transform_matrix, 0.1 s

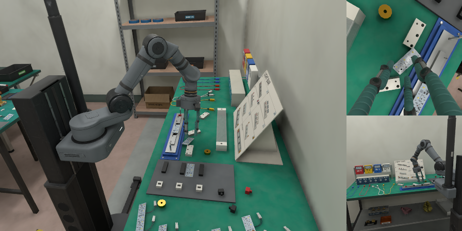R 473 220 46, -4 -25 -97, -33 -91 25, 50. Base. Camera 599 -778 734, -17 85 -50, 98 16 -7
matrix: 0.942 -0.334 -0.037 0.473 -0.332 -0.910 -0.249 0.220 0.050 0.247 -0.968 0.046; gripper: 0.050
base: 0.000 0.000 0.000

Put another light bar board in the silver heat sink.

matrix: 0.942 -0.335 -0.037 0.473 -0.333 -0.909 -0.249 0.220 0.050 0.247 -0.968 0.037
